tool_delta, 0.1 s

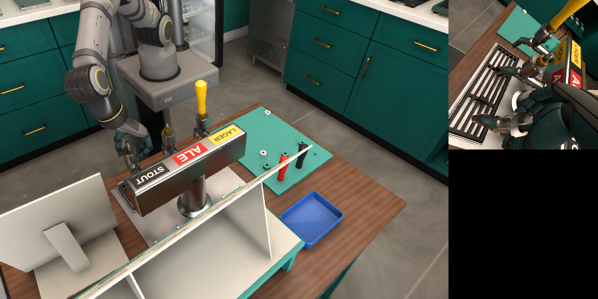R -221 543 530, -29 95 -11, 89 31 32, 31, tips 13 17 104, 20 60 105, 5 61 105. Base. Camera 747, 1 71 71, 100 -2 0

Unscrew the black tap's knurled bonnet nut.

R501499500499479432485t499516496i499491498m500492498 B500500500
